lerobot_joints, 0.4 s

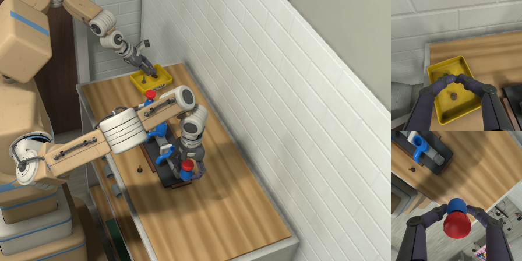R joints 142 24 -145 85 -65 46 -169, 450 -333 228, 0 0 -100, 62 -78 0, 31, tips 0 -24 145, 0 24 146. L joints 105 41 -120 98 -37 -25 -137, 583 274 84, 66 -9 -74, -13 -99 0, 2, tips 0 9 145, 0 -9 146. Torso joints 390. Base. Camera -47 -1191 1512, 34 58 -74, 91 -41 10
{"right_j1.pos": 142.4, "right_j2.pos": 24.1, "right_j3.pos": -144.8, "right_j4.pos": 84.9, "right_j5.pos": -64.6, "right_j6.pos": 45.7, "right_j7.pos": -168.8, "right_grip.pos": 24, "right_thumb_x.pos": 0.0, "right_thumb_y.pos": -23.6, "right_thumb_z.pos": 145.1, "right_index_x.pos": 0.0, "right_index_y.pos": 23.8, "right_index_z.pos": 145.9, "left_j1.pos": 105.4, "left_j2.pos": 40.6, "left_j3.pos": -120.5, "left_j4.pos": 97.9, "left_j5.pos": -36.9, "left_j6.pos": -24.8, "left_j7.pos": -136.7, "left_grip.pos": 1, "left_thumb_x.pos": 0.0, "left_thumb_y.pos": 9.4, "left_thumb_z.pos": 145.5, "left_index_x.pos": 0.0, "left_index_y.pos": -9.0, "left_index_z.pos": 146.1, "t1.pos": 390.4, "forward.pos": 0.0, "left.pos": 0.0, "turn_left.pos": 0.0}

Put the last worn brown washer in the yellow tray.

{"right_j1.pos": 142.4, "right_j2.pos": 24.1, "right_j3.pos": -144.8, "right_j4.pos": 84.9, "right_j5.pos": -64.6, "right_j6.pos": 45.7, "right_j7.pos": -168.8, "right_grip.pos": 13, "right_thumb_x.pos": 0.0, "right_thumb_y.pos": 13.9, "right_thumb_z.pos": 124.8, "right_index_x.pos": 0.0, "right_index_y.pos": -27.7, "right_index_z.pos": 111.5, "left_j1.pos": 105.0, "left_j2.pos": 40.4, "left_j3.pos": -120.5, "left_j4.pos": 97.6, "left_j5.pos": -36.6, "left_j6.pos": -25.0, "left_j7.pos": -136.8, "left_grip.pos": 0, "left_thumb_x.pos": 0.0, "left_thumb_y.pos": 1.7, "left_thumb_z.pos": 141.8, "left_index_x.pos": 0.0, "left_index_y.pos": 2.0, "left_index_z.pos": 141.6, "t1.pos": 390.4, "forward.pos": 0.0, "left.pos": -0.2, "turn_left.pos": 0.0}
